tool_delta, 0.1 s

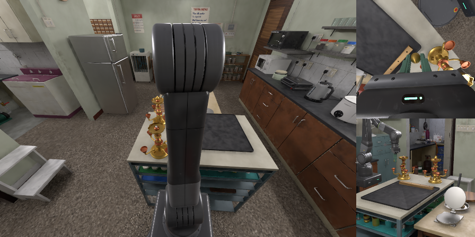R 50 463 522, 1 100 0, -72 1 -69, 25. Base. Camera 679, 0 61 79, 100 0 0

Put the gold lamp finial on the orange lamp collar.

R487515491500500464476 B500500500
